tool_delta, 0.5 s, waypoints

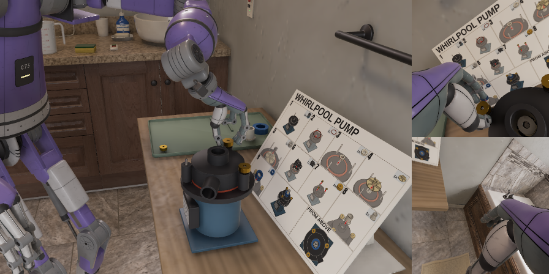R -287 375 401, 0 100 0, 89 0 -45, 96, tips 15 -12 123, 21 106 124, 4 106 125, -13 107 122. L 57 392 760, 0 100 -1, -91 0 -42, 29, tips 15 -24 124, 24 -68 125, 7 -69 125, -10 -40 66. Base. Camera 596, 0 45 89, 100 -1 0

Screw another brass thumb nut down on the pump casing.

R501500499500500500500 L499502500501498410490t500495500i500505500m500505500r500500500 B500500500
